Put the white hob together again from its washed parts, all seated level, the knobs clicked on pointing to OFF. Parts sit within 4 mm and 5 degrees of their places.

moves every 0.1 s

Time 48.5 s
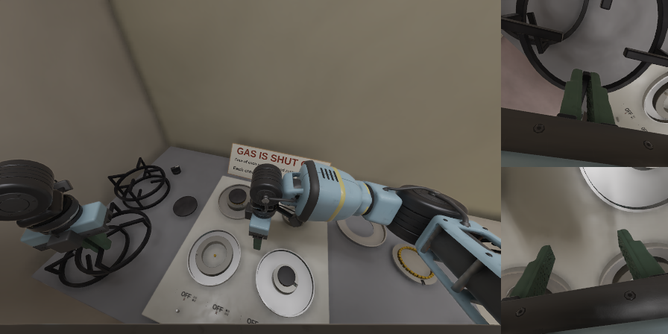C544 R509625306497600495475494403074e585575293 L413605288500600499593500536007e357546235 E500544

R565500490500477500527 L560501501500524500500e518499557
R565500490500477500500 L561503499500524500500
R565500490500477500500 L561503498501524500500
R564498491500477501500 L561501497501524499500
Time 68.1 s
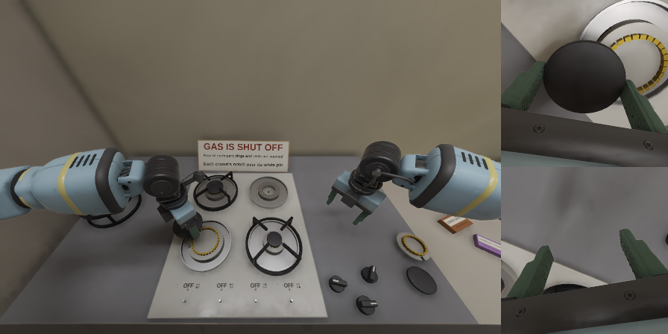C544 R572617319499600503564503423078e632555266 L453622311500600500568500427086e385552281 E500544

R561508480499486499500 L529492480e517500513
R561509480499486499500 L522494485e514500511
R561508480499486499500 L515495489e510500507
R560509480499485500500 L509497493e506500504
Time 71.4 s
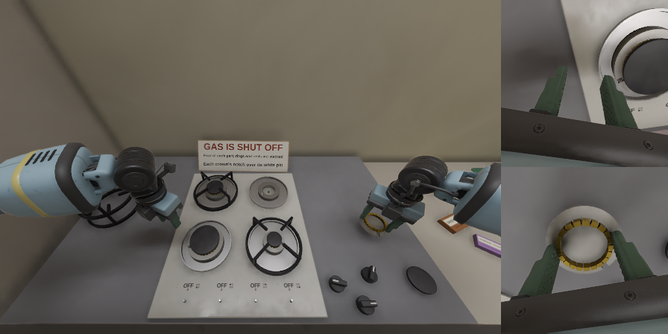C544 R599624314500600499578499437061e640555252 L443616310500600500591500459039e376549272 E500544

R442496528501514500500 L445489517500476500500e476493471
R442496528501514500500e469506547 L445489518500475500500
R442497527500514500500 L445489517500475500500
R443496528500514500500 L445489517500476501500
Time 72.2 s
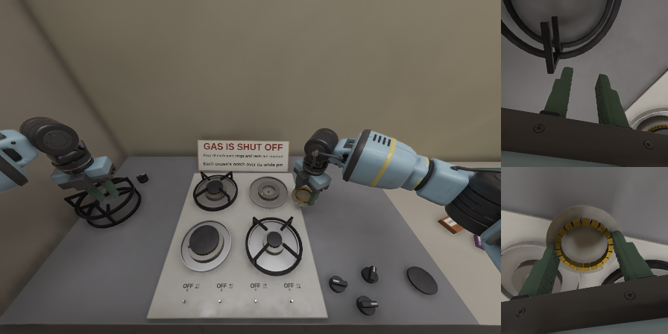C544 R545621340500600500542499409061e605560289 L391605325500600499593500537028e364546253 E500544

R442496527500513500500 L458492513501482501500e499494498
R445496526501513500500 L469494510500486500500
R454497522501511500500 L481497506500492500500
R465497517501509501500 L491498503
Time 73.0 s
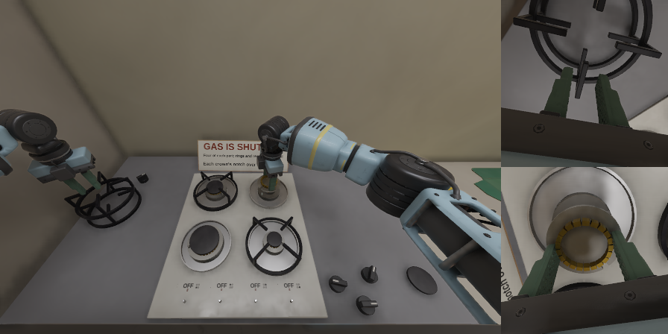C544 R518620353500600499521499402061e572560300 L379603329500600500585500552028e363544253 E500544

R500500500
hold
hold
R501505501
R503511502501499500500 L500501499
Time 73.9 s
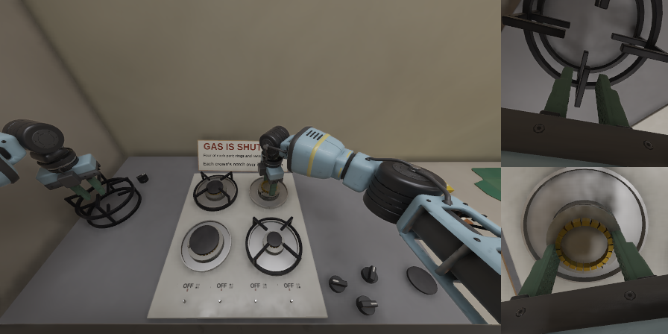C544 R519628354499600500523500403061e572564299 L379610328500600500585500552028e363546253 E500544

R500506500 L500514500
R500504500500500500514 L500507500500500500472
L500503500
hold
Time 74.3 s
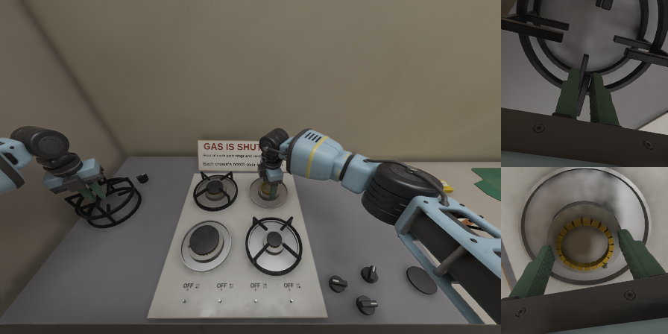C544 R519630354499600500523500403075e571565299 L379613328500600500585500552008e364547253 E500544

hold
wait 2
R500499500 L500498500
R501491500 L501491499500499500500
R504482497500500500510 L506484498
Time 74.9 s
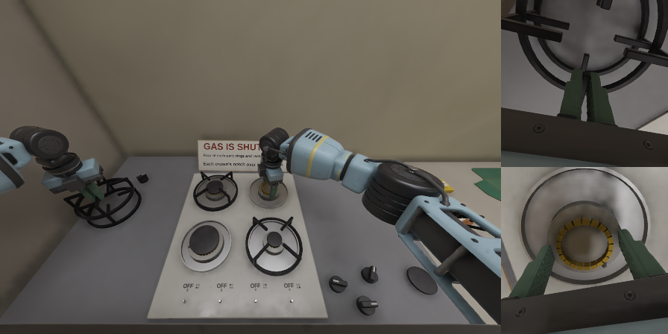C544 R519628353499600500523500403075e572564299 L379612328500600499585500553007e364547253 E500544

R519481485500498500500 L522480493501498501500
R536487472500497500500 L539481486501497501500
R549494465500497500500 L551488482501497500500e500495500
R553499461500496500500 L557496480501496500500e502497504
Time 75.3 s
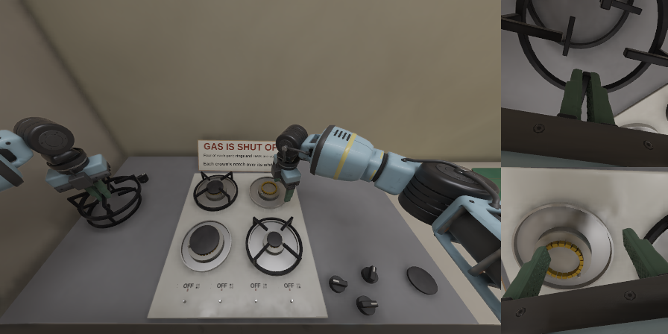C544 R533622344500600501526501404085e592562295 L394606323500600500583500556007e363545252 E500544

R553503460499496500500 L558502479500496500500e505500510
R553505460499496500500 L557504480500496500500e508501515
R553505460499496500500 L558504480500496500500e510501519
R554504460499496500500 L559503479500496500500e514502523
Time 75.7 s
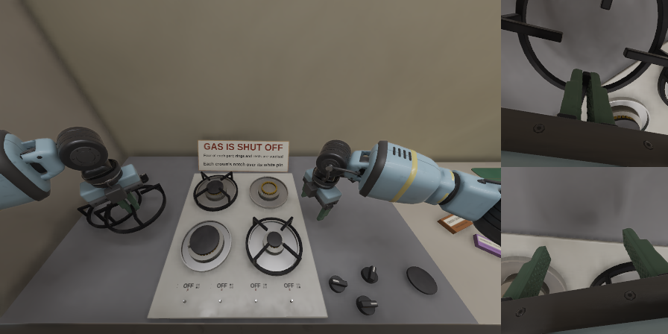C544 R556623326500600501532501405085e617561281 L420607314500600499579501562007e367546259 E500544

R554505459499496500500 L558503479500496500500e517503526
R553503460500496500500 L557502480501497500500e521502529
R553505459499496500500 L557504478500497500500e527504533
R553504460499496500500 L558502479500496500500e531504535
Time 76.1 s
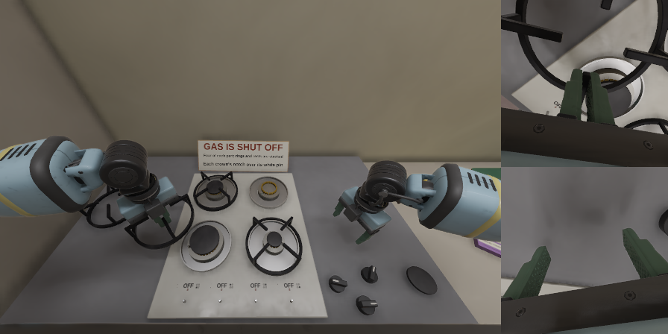C544 R576625311499600501538501407085e636558259 L442609306500600499576501566007e376547272 E500544

R553504460499496500500 L557502480501496500500e536504535
R553504460500496500500 L554503481501496500500e539505533
R553503461500497499500 L546502483500497500500e536504527
R551503461499497499500 L535502487500498500500e531503520
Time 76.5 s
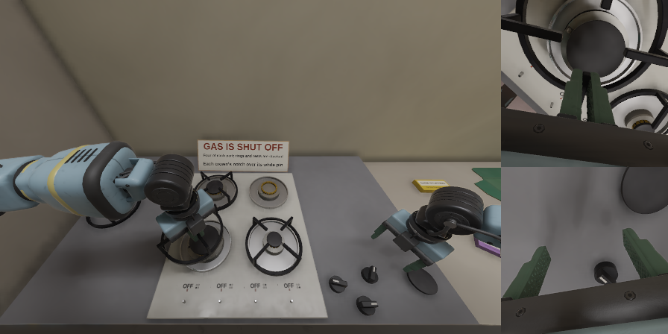C544 R602626291500600501543501410085e647550232 L468611296500600499571501570007e392549286 E500544

R544502467500497500500 L521500493
R535502474500497500500 L510499497501499500500
R521502484 L503499499
R511501492
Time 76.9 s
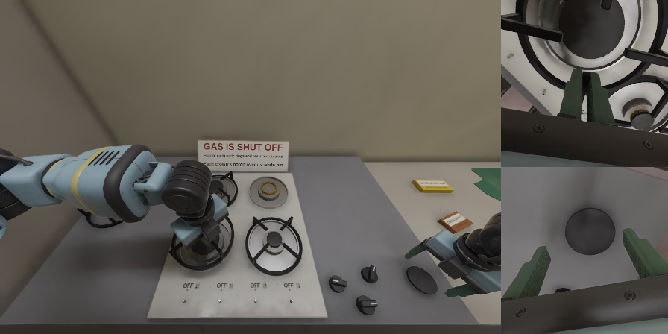C544 R618627280500600501547501412085e648543216 L475611295500600500570500572007e398550290 E500544

hold
R501500499
hold
hold
L499505501501500501500
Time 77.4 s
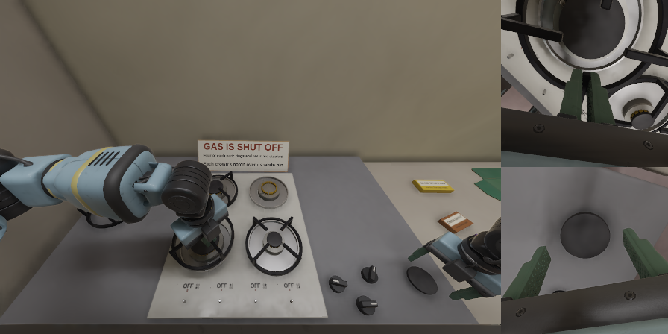C544 R619627279500600500547500412085e648543215 L475612294500600500570500572007e398550289 E500544

R500501500 L498514501
R499508499 L498521501
R498515498 L498523501
R498520499 L499519501
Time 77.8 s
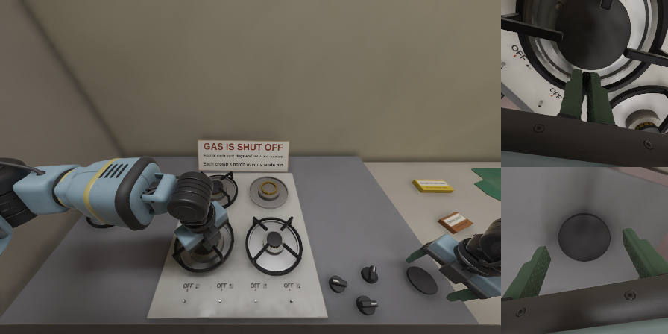C544 R618630279500600500547500412085e648544216 L474620295500600500570500571007e398555289 E500544

R499520499 L500513500
R500514499 L500507500
R500507500500500500465 L500504500500500500516
L500501500
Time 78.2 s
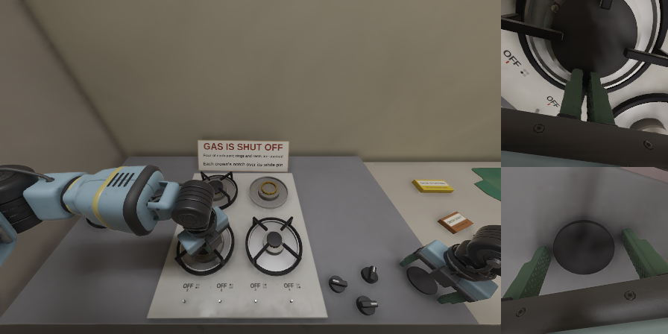C544 R618637279500600500547500412078e648545219 L474625295500600500570500571012e398558288 E500544

hold
hold
R500499500 L500499500
R498491502 L500491500
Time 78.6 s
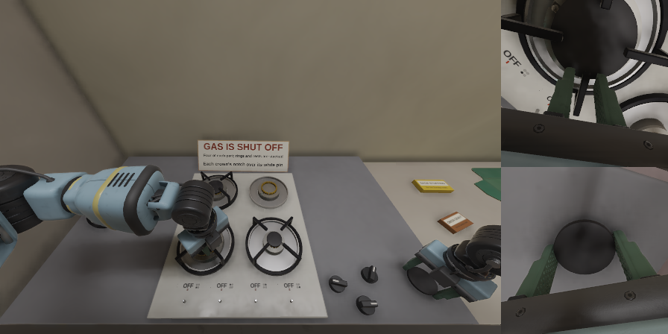C544 R618637278500600500547500412064e648545219 L474625295500600500570500571023e398558288 E500544

R494482505 L497483501500500500504e497487500
R480478515 L481481507500501500500e483483492
R464478527 L463484513500503500500
R452483536 L449490518500504500500
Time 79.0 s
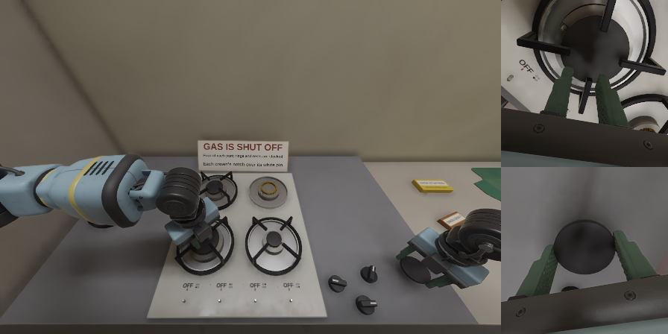C544 R609629285500600500547500412064e648547225 L466617298500600500571500570027e390552285 E500544

R448488540 L443495521500504500500
R448492540e484517560 L442498522500504500500
R448493540e478513561 L442499521500505501500
R448494540e472512560 L442500521500505501500
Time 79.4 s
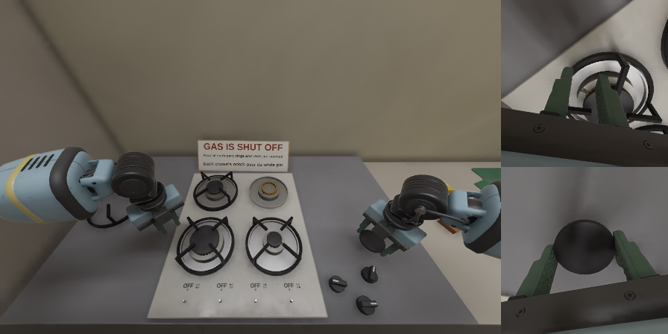C544 R587625302500600500547500412064e641555251 L441616307500600500576500565027e374550270 E500544

R447494539e467512557 L442501521500504500500
R447493539e462509554 L442500521500504500500
R447493539 L441500521501504501500
R447494539 L442500521501505501500
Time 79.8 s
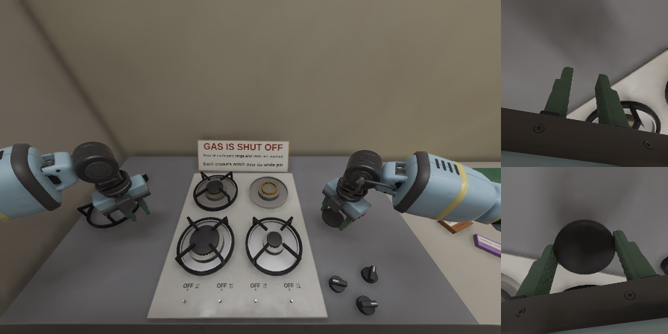C544 R564623320500600500547500412064e624559274 L415616316500600500580500560027e366548258 E500544

R448494539 L443500521500505500500e493496487
R448494539 L443500521500504500500
R448493540 L444499520500504501500
R448494539 L453500516500504501500
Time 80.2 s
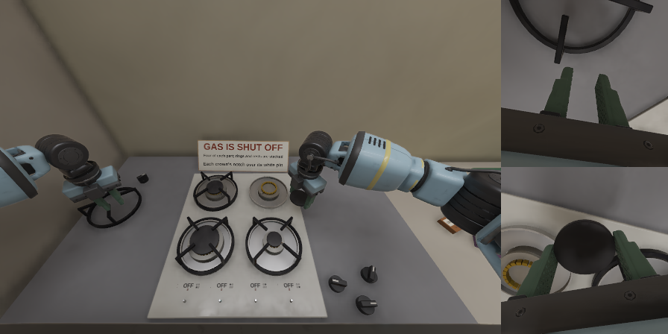C544 R541621337500600499547499412064e601561291 L390616325500600500584500555027e364548254 E500544

R450493538 L465500513
R457494532 L479500508
R467496525 L490500504501501500500
R480497516
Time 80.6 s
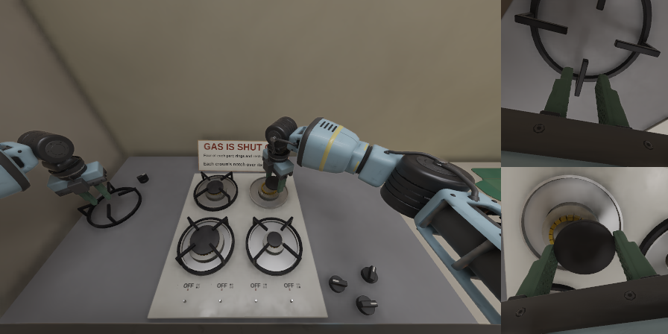C544 R521619351500600499547499412064e577559299 L379616329500600500585500553027e364548254 E500544

R490498509 L499499500
R497499504 L500499500500500501500
hold
hold
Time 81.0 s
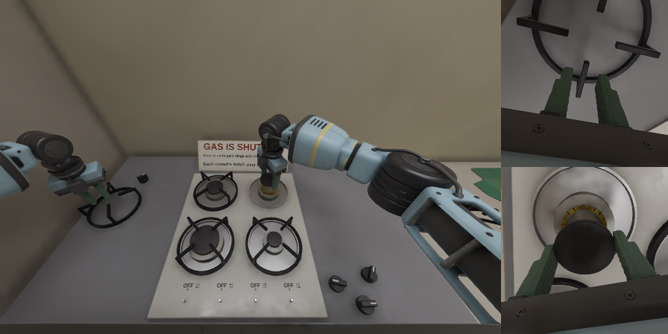C544 R518619353500600500547500412064e573559300 L378616329499600500585500552027e364548254 E500544

hold
R501504500500500499500
R502510501 L501502500
R502517501 L502509499
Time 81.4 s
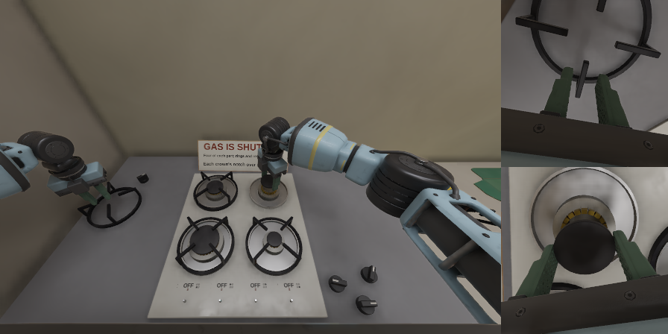C544 R519621354501600500547499412064e572560300 L379617329499600500585500552027e364548254 E500544

R502520501 L502517498
R501517500 L502522498499500499500
R500510500 L501523499e502504503
R500506500 L500516500
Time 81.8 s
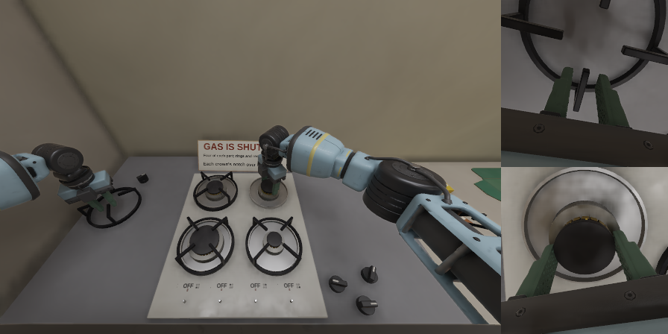C544 R519628354500600500547500412064e572563299 L379626328500600499585500552027e365550255 E500544

R501504500500500500517 L500508500500500500473
R501501500
hold
hold
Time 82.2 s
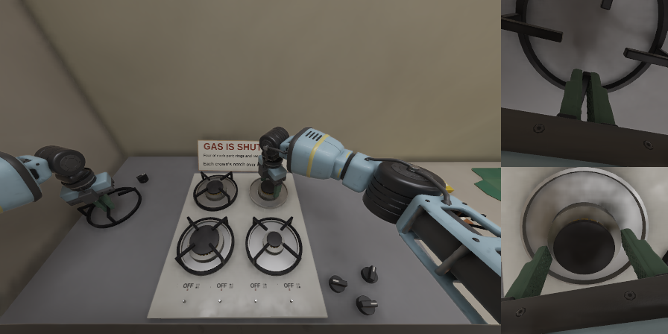C544 R520629354500600500547500412081e572564299 L379627328500600499585500552008e365551256 E500544

R500499500 L500499500500501500500
R500494500 L500492500500502500500
R501488499500500500460 L502481500501503500500
R507484492500498500460 L510465502501507500500
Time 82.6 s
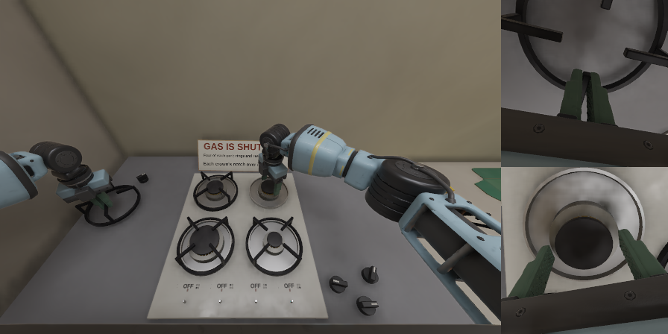C544 R520625353500600500547500412068e573562299 L380622328501600499587500549007e365550255 E500544

R514483484500496500460 L520455503501512500500
R524488475500494500470 L536460505501515501500
R530494467500493500500 L550471506501516501500e509490516
R534500463499493500500 L559484508500516500500e515493525
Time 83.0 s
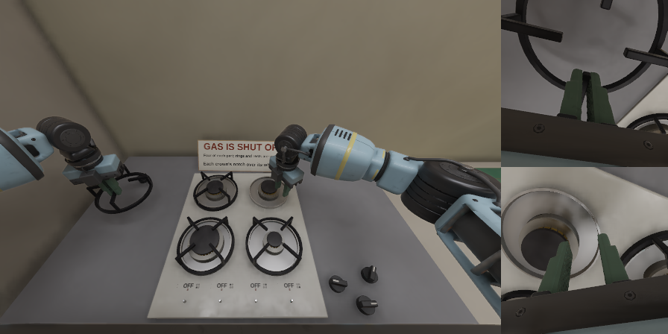C544 R531621341501600501555500417031e589561296 L398608331500600499596500528007e366546259 E500544

R534501463499493500500 L561492508501516500500e519496529
R534503462499492500500 L562498507501516500500e521499529
R534502462499492500500 L562497508501516500500e525498531
R534503462499493500500 L562498508500516500500e529500532
